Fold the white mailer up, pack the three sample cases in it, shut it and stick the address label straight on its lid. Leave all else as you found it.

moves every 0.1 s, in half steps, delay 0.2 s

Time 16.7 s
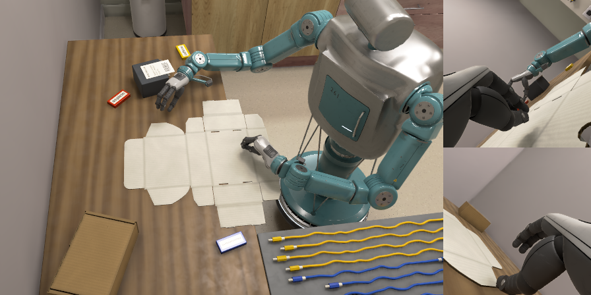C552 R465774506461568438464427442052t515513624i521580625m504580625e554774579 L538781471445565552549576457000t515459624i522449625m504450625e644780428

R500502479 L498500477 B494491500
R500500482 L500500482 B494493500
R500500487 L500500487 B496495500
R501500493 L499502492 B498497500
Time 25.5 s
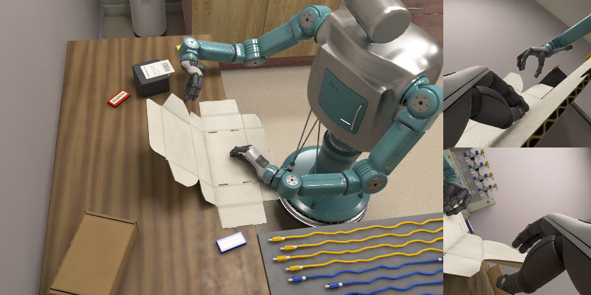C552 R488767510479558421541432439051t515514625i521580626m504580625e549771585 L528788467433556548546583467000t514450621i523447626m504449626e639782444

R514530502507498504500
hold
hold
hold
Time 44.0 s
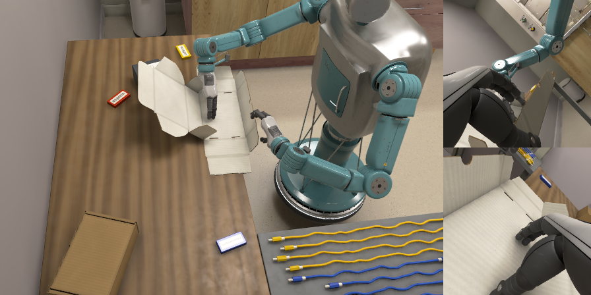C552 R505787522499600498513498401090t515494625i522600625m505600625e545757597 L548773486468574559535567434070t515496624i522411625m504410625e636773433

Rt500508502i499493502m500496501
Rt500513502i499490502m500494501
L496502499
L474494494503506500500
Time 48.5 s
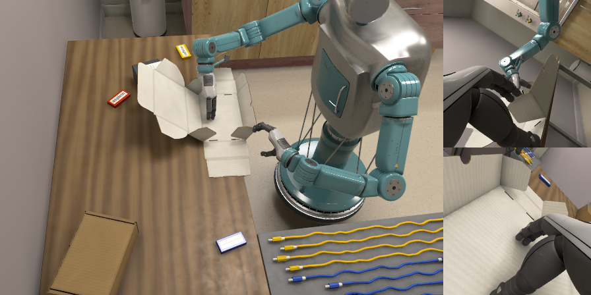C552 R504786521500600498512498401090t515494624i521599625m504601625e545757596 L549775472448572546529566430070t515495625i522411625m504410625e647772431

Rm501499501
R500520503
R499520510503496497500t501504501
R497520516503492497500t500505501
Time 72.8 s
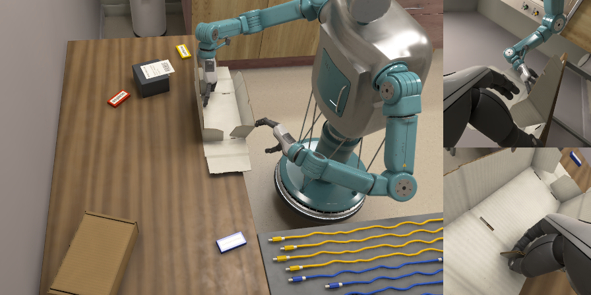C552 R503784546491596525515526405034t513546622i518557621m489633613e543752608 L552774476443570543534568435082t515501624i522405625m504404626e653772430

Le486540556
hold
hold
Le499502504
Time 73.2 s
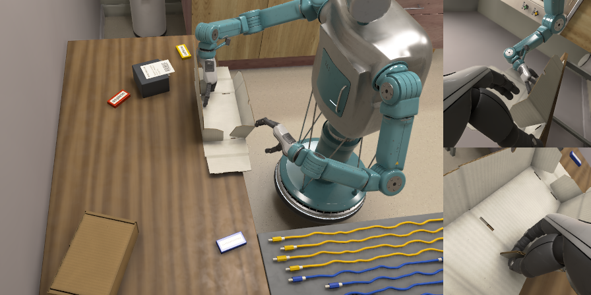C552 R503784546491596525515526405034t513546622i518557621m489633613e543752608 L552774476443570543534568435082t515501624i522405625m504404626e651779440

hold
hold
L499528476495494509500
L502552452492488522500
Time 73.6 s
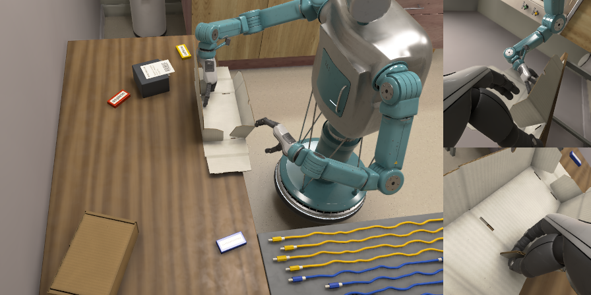C552 R503784546491596525515526405034t513546622i518557621m489633613e543752608 L552774476443570543534568435082t515501624i522405625m504404626e651780441

L502562442491486526500
L501562443492486525500
L501562443491484523500
L503562444489484525500
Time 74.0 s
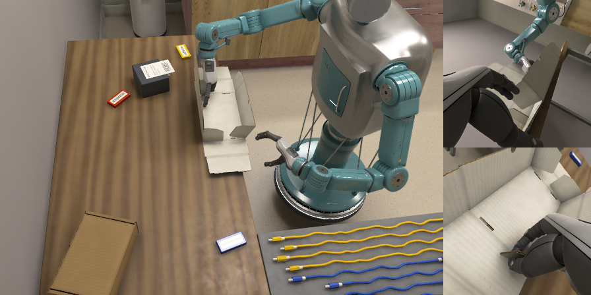C552 R503784546491596525515526405034t513546622i518557621m489633613e543752608 L552785464428561533528569434082t515501624i522405625m504404626e658783449

L501562446489486525500
L497560448491486523500
L482554459493490518500
L465546473495494509500
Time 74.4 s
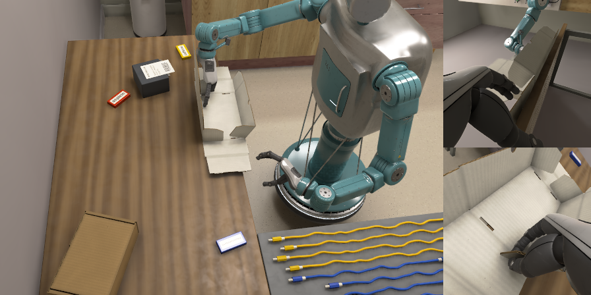C552 R503784546491596525515526405034t513546622i518557621m489633613e543752608 L553797452414547521522570432082t515501624i522405625m504404626e658786457

L452540483
L451528490
L464486496501500496500
L479444500504498493500
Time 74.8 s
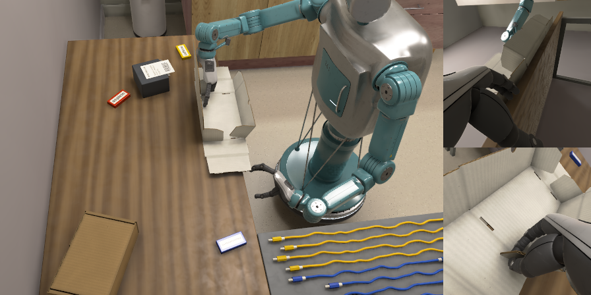C552 R503784546491596525515526405034t513546622i518557621m489633613e543752608 L546804448412543518521570431082t515501624i522405625m504404626e651787457

L488426508514496483500
L489426517525496474500
L488430524532496469500m499500500
L488434532535494464500
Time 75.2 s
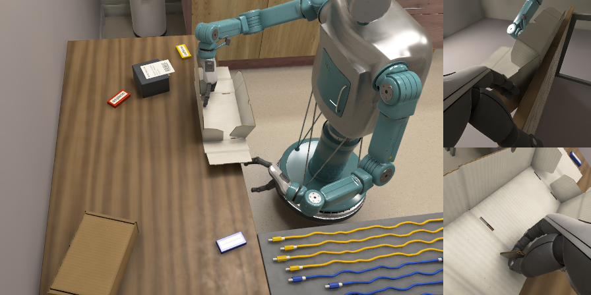C552 R503784546491596525515526405034t513546622i518557621m489633613e543752608 L542791450417552520531573439082t515501624i522405625m505405626e650785453

L490440539537494463500
L491446542537494463500e503478456
L491450548537494463500m500500499
L490452552537494463500
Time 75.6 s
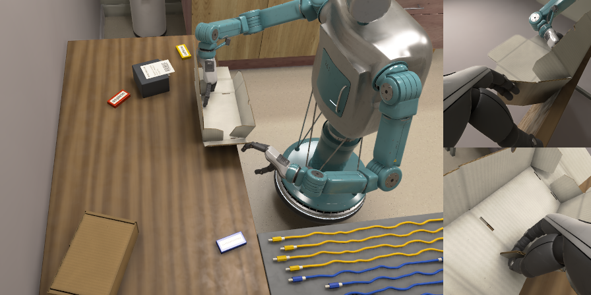C552 R503784546491596525515526405034t513546622i518557621m489633613e543752608 L541779457430564530550575457082t515501624i522405626m504405626e652783447

L489456559538494464500
L490460565536494467500i500499500
L491468566529492475500i500498500m500500501
L495478561523488485500
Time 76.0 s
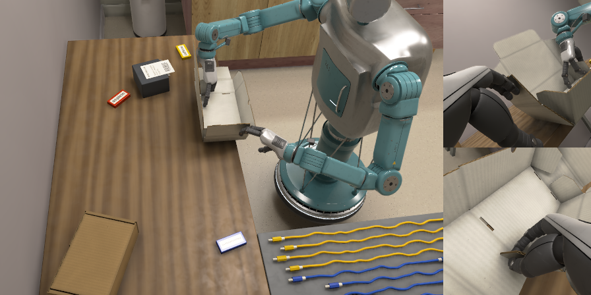C552 R503784546491596525515526405034t513546622i518557621m489633613e543752608 L541768470446571545571567479081t515501624i521406626m504405625e649779440

L501490558514480502500e509538579
L503500558507474516500
L500506552500476521500
L491512545499484517500e525518563
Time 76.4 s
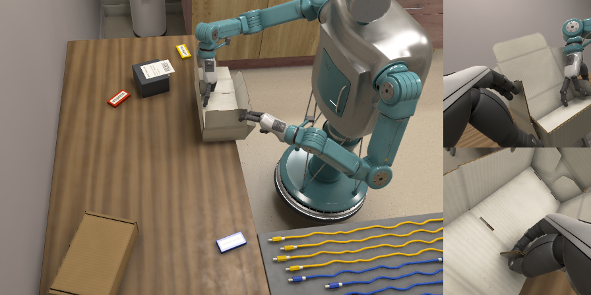C552 R503784546491596525515526405034t513546622i518557621m489633613e543752608 L541764483444567549576565497082t515501624i521404626m504405626e646784450

L474516533498498509500e495504509
L459520523497510497500i501500499e461496478
L446518514497516482500e431490467
L444514507496516473500
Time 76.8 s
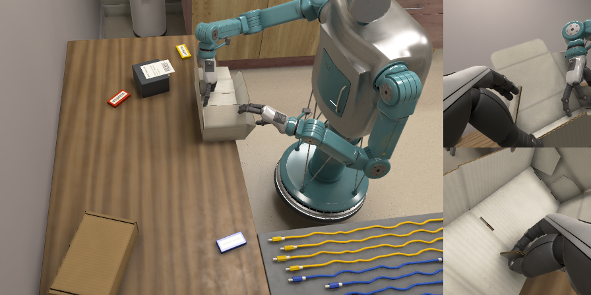C552 R503784546491596525515526405034t513546622i518557621m489633613e543752608 L537765493435561544569572501082t515502624i521404625m504405626e647788462

L462508502498510480500i500501500
L484506500499504492500
hold
Lt500498500i500501501
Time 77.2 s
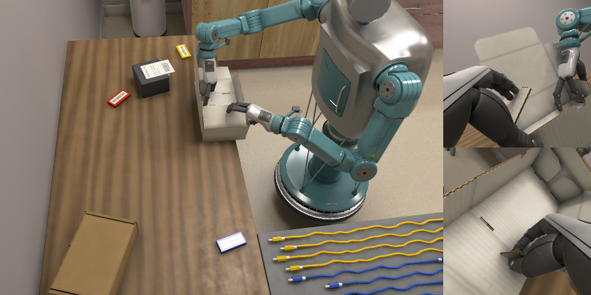C552 R503784546491596525515526405034t513546622i518557621m489633613e543752608 L531767494447570548577563494083t515502624i521404625m504405626e635786458

L493506499500502497500t499500500i500499501m500498500
L485510503497508479500
L475516505492512459500
L472520505492514451500i500499500
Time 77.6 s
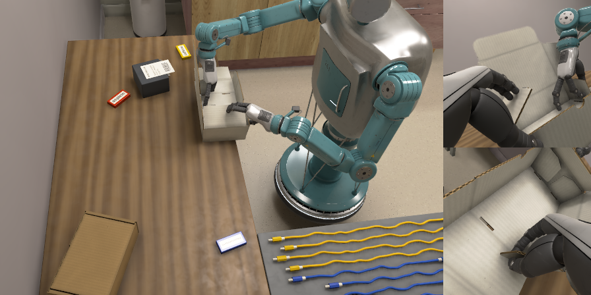C552 R503784546491596525515526405034t513546622i518557621m489633613e543752608 L531767494449571549579561493083t515502624i521404625m504404626e635786458

L475524505491514448500
L480528502491510448500
L484532497493506449500
L495534490491508461500
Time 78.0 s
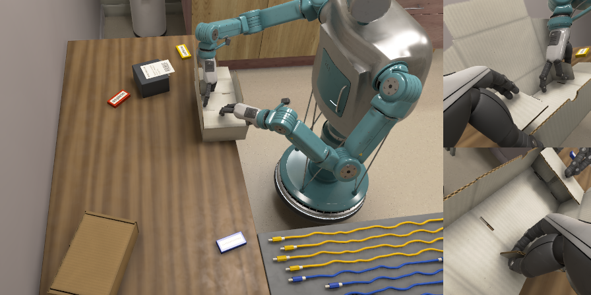C552 R503784546491596525515526405034t513546622i518557621m489633613e543752608 L528771495482587547594529481086t515503624i521403626m504403625e618779453

L506534487490514478500m500501500
L514530483487528494500
L517522483485540508500
L514518483482544519500t501500500m499504500
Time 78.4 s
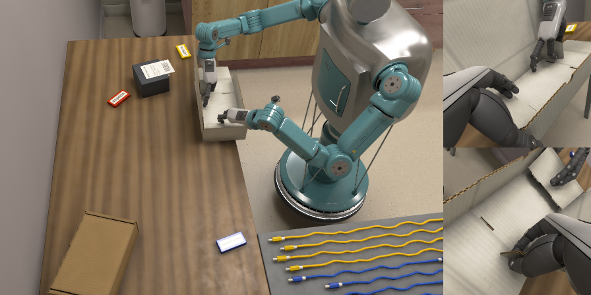C552 R503784546491596525515526405034t513546622i518557621m489633613e543752608 L530777493507591540596506472086t515503624i521403626m505401625e609772451

L509518484481542523500
L499514483479540524500m499505500
L493512481478538523500m500505500
L486512483476538525500m500506500
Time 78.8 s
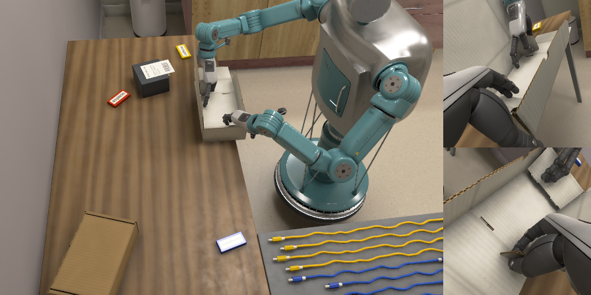C552 R503784546491596525515526405034t513546622i518557621m489633613e543752608 L533781489502597523578513439086t515503624i521403626m504401625e610770444

L480510480476538525500m500506500
L474508481475538523500m499506500
L470506483475538523500
L466504484474536525500
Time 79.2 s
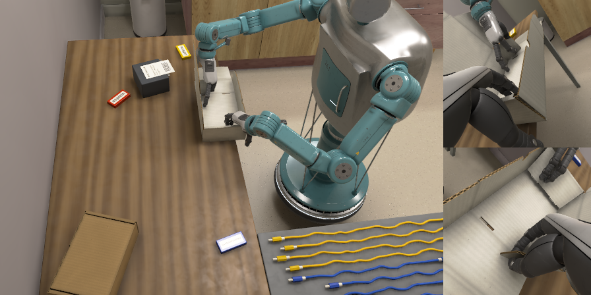C552 R502784546491596525515526405034t513546622i518557621m488633613e543752608 L529782485488599507554513417085t515503624i521403626m505403625e607766442

L462504486474534528500
L459504489472532526500m499503501
L457504489472530524500m499502501
L457506492470526519500i500501500
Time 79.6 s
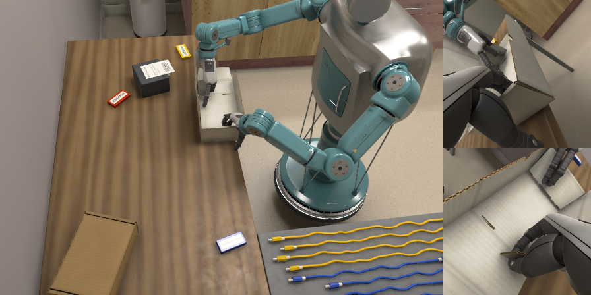C552 R502784546491596525515526405035t513546622i518557621m487633612e543752608 L523782482471596495531505405084t515503624i521403626m504405625e604763441

L460508495470520514500
L473506495481510507500m500501500
Li499502500
Lm500499500
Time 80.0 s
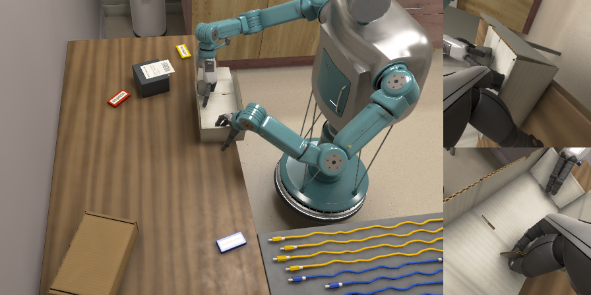C552 R502784546491596525515526405035t513546622i518557621m487634612e543752608 L515782481457588482513487402084t515503624i522402625m503406626e599758442

Li499503500
Lt501492500i500500501m501502500
Lt503477500m501518500
Lt503468501m500515502
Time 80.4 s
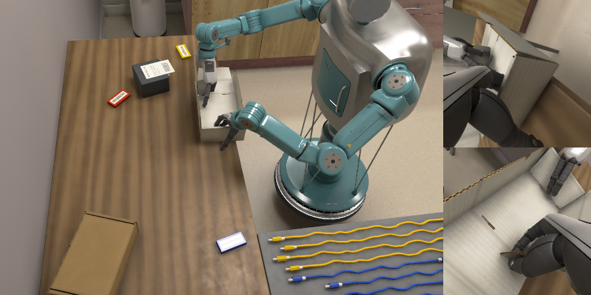C552 R502784546491596525515526405035t513546622i518557621m487633612e543752608 L514782480456588482513486402085t515503624i521402625m504405626e598757442

Lt504465497i500505500m500498500
Lt504465492i500512502m500500499
Lt505466488i501521502m500516498
Lt504471488i502521501m500519499
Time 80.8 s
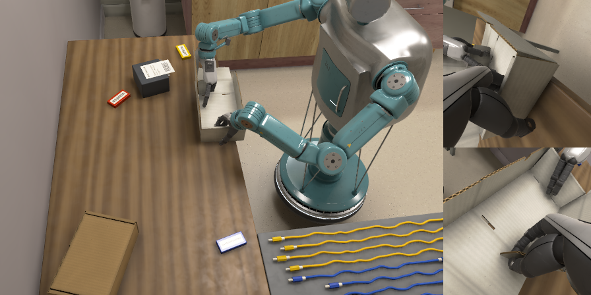C552 R502784546491596525515526405035t513546622i518557621m487634612e543752608 L514782480456588482513486402041t520463623i521406626m504409626e598757442

Lt503480490i503522499m500514499
Lt503472483i504522499
Lt502471481i503522498
Lt501471480i501522497
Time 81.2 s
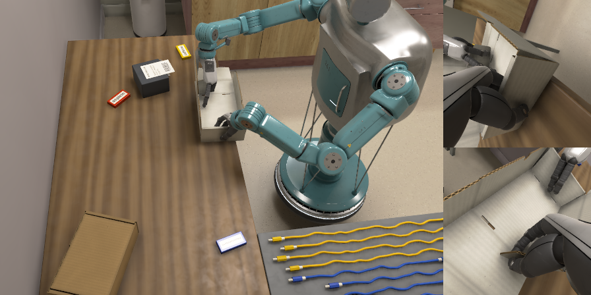C552 R502784546491596525515526405035t513546622i518557621m487633612e543752608 L514782480456588482513486402018t522450619i524416627m504419627e598757442

Lt500472478i499519497
Lt500471476
L497504510500502500500
L498512509501504508500
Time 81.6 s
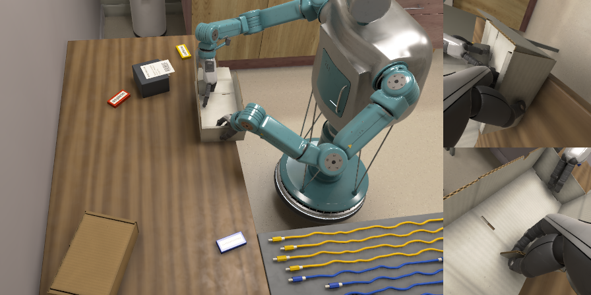C552 R502784546491596525515526405034t513546622i518557621m487633612e543752608 L514782479456588481514486402005t521443617i528424628m504424626e598757442

L501520508499504517500
L503528505498504521500
L502536504496504523500
L502544501495504522500
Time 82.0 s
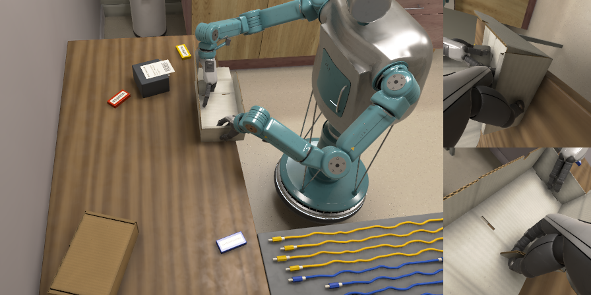C552 R502784546490596525515526405034t513546622i518557621m487633612e543752608 L515783478445582483514488402005t519442616i528423628m504423626e603761440

L500550500494504519500
R499542510 L500550500494504510500
hold
hold
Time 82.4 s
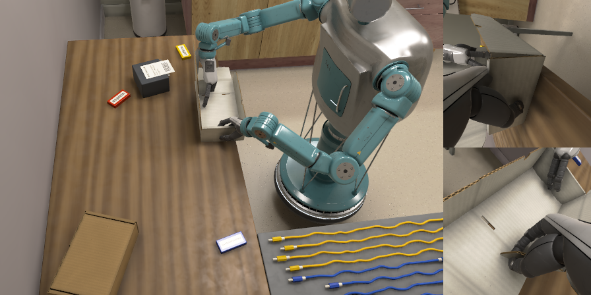C552 R503784546490596525515526405035t513546622i518557621m487634612e543752608 L515783478435575484514491401005t519442616i529423627m504423626e609764438

R499540510t506517492i501486494m502493506 L499538502492504506500t502478483i498514498m500504499
R499536510t502506498i500495498m501498502 L497528500t501492495i500505500m500501500
R499532510t500499500i500501500m500500501 L497516500t500501500i501500500m500499500
R499528507t501499500m500499501 L502500501493504505500t500501500i500499500m500499500
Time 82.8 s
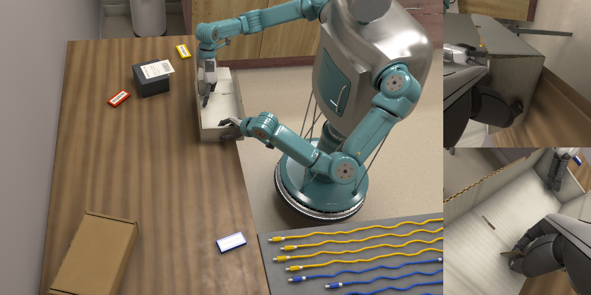C552 R503784546491596525515526405035t513546622i518557621m487634612e543752608 L515783478436575483515491402005t518442616i528423627m504422626e609764438

R500526506t501498500i500502500 L517462501499504492500t500501500i500498500m500498500
R502522504t501498500i500502500 L532424506507504477500t500501500i500498500m500497500e471466491
R503514503512504495500t501489501i500512502m506490508 L532414514510502469500t499510502i499497499m500494500
R504500501501504496500t502474502i501522504m511480513 L521432528512500468500t498532506i495496498m500490499
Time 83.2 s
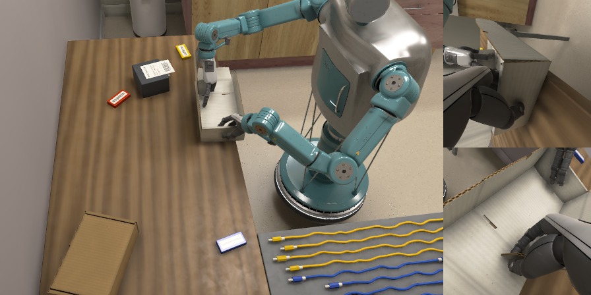C552 R503784547492596528515529405040t512543622i518560621m485637609e543751607 L519775479443581485512490401011t519445617i529420628m504420626e605760437

R511476499483506496500t502466502i502525504m517470516 L504462551511500475500t497543506i495494498m500487499
R520450498463506497500t502472501i502518502m515468512 L489486569510500482500t498538505i495491499m500484499
R524436497452506498500t501483500i502509500m509484505 L483500575510500485500t499525502
R527438499450508497500i501504500m503497501 L483506567509500487500i498496500m500494500
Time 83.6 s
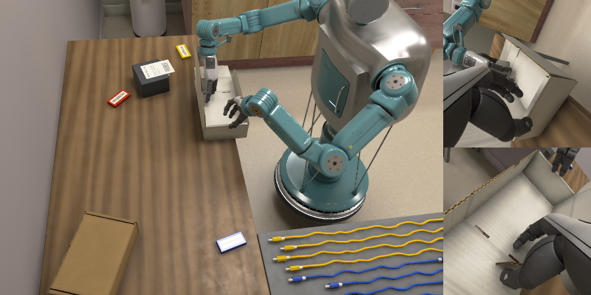C552 R505780546494598516512517402066t514517625i519583626m499614623e544753610 L522766487458590491511495401051t516478624i524415626m504409626e598755439

R537450513454512495500i501502500m500504499 L484518547506500492500i498500500m500501500
R545460528458514493500t500498500m500503499 L485528530503500497500m500503500
R554470535460516492500 L488540514m500504500
R558478536461516490500 L489546504m500504500
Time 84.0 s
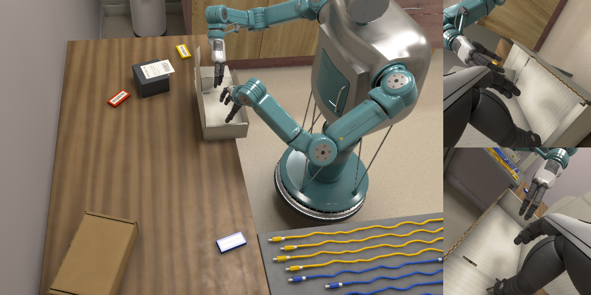C552 R513766547496597477504477403077t515505625i521589626m504606625e555759625 L518768500466594496511500401074t516495625i521410626m504402625e590754449

R562486529464516493500 L488548498m500505500
R563492519464518499500 L488548498m500505500
R559500508465520501500 L488548498m500505500
R550510500469518503500 L488546498
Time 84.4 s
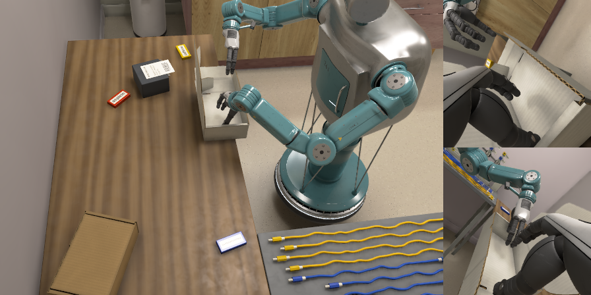C552 R525762552495589454492454412078t515504625i521589626m504606625e569764636 L516777501466594496511500401072t516495625i521411626m504407625e591756451

R532524496479514503500 L490542499
R515534492487508502500 L491536498
R502542488492504501500m500499500 L491532498
R496544489493502499500m500498500 L493538496
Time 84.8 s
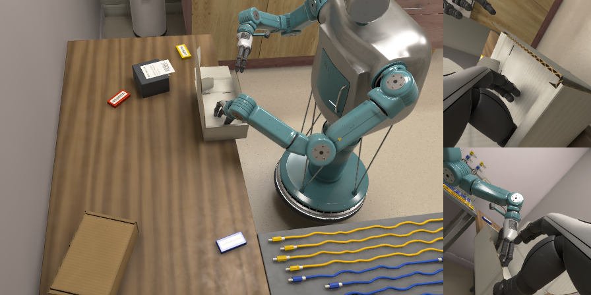C552 R534765551486577438483436425078t515504625i521589626m504606625e594774637 L513786501465594497510501401070t516495625i521411626m504410625e592759453

R495530493496502499500m500496500 L495540496t500501500
Rm500496500
Rm500495500 Li502499500
Rm500496500 Lt500499500
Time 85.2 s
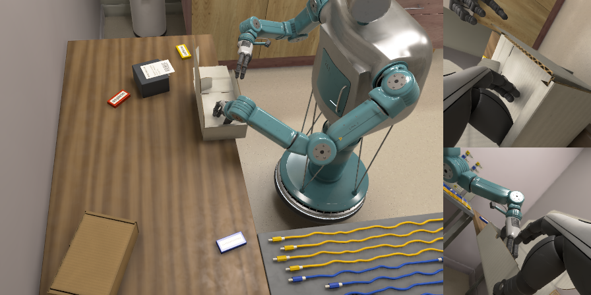C552 R534771549485575435482433428077t515504625i521589626m504604625e598777635 L513786501464593498510502401071t515496624i520412625m504411625e592759453

R496502499500500500500m500495500 Li503498500
Rm500496500
R493502499m500495500
R467502501497492500500m500495500 Lt500498500i503498501
R435498502494482500500m500495500
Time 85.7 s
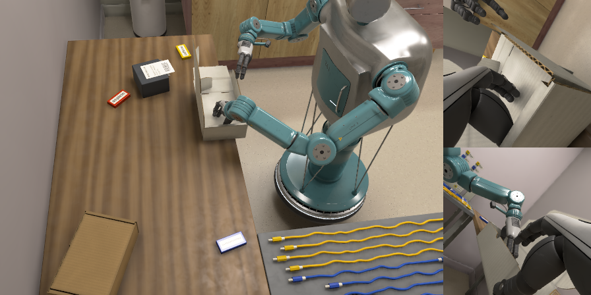C552 R534771549485575435482433428073t515504625i521589626m504597625e598777634 L513786501464593498511502401071t515497624i520412625m504411625e592759453

R424500491494472500500m500496500 Li504498501
R432504469500468500500m500496500
R454512446507466501500
R476518430513466500500 Li504497501
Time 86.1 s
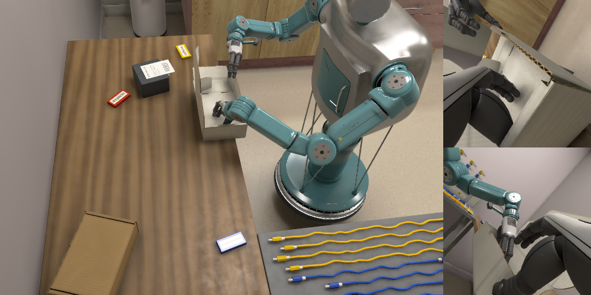C552 R523770548495572431494431428071t517504625i521589626m504591625e579775628 L513786501464593498511502401071t515496624i520412625m504411625e592759453

R500522429516468500500t497501499
R519524437514474502500 Lt500497501
R533522449513480503500
R541520458513486503500 L497540495494500495500i504496500
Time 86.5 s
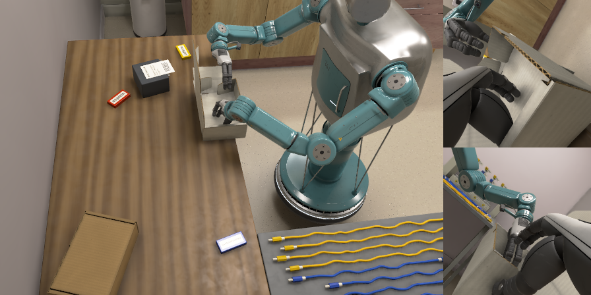C552 R520774534510579439513438422070t515503624i521589626m504589625e565772617 L513786501464593499511503401071t515496624i521412626m504411625e593759453

R530514473510492501500 Lt500498500
Rt501501501 Lt500499500i503496500
R478498513498508499500 Lt500497500i500501500m500502500
R452492538494520498500t502501501 Lt500492500i500504500m500503500
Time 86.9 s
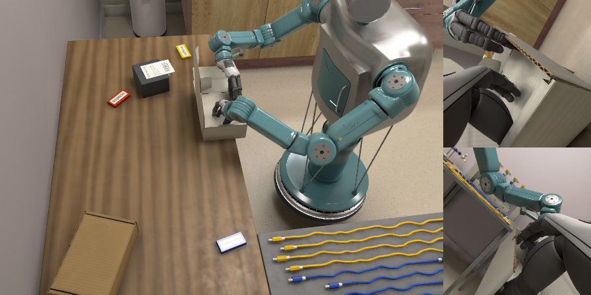C552 R528777527514583447521445419070t513504624i521589626m504589625e564773614 L513786501465594498511502401070t515495625i521411626m504411625e592759453

R445488558491532498500 L498540496t500493500i500504500
R457488569493540499500 Lt501494500m500501500
R481488575493542502500 Lt501496501i501502501m500499500
R505490580492538506500
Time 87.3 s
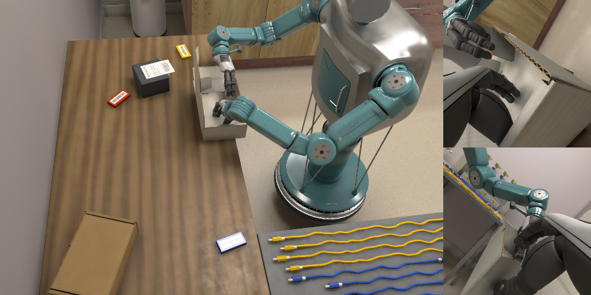C552 R520775536505581442507441419069t515505625i521589626m504589625e569773623 L513786501465594498511502401069t514496624i520411625m504413625e592759453

R529494583494530513500e603508564 Lt501497501i501501501
R546500581496524520500 Lt501497500m500499500
R561514573496522523500
R573526562495522527500 Lt501496500i501501500
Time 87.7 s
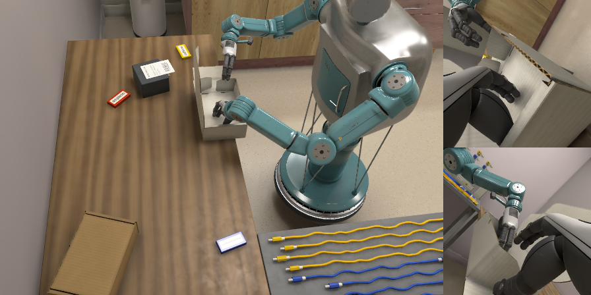C552 R521772552486578439491438422069t515505625i521589626m504589625e584774634 L513786501465594498511502401069t514496625i520412625m504412625e592759453

R556522542498516521500 Lt501497500
R521512518 Li501500500
R499508502502502501500 Lt501498500
hold
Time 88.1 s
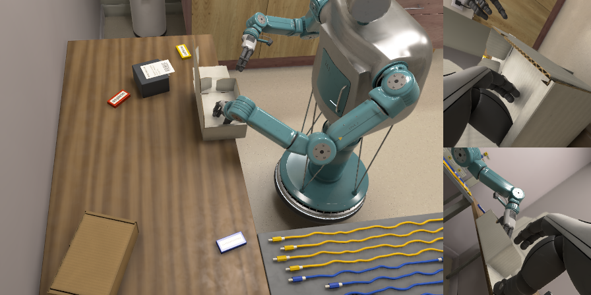C552 R535775566462571441491434426069t515505625i521589626m504589625e615775638 L513786501465594498510502401070t514496624i519412625m504412625e592759453

R497504497
hold
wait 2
R493506499
hold
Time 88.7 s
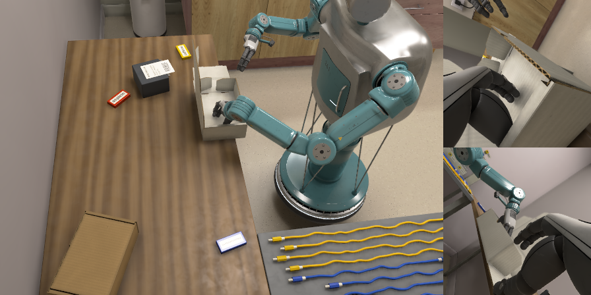C552 R535775566462572442491434425069t515505625i521589626m504589625e616775638 L513786501465594498510502401070t514496624i520412625m504412625e592759453

hold
Lt501498501
hold
R495508503500500503500
R493530523501506514500
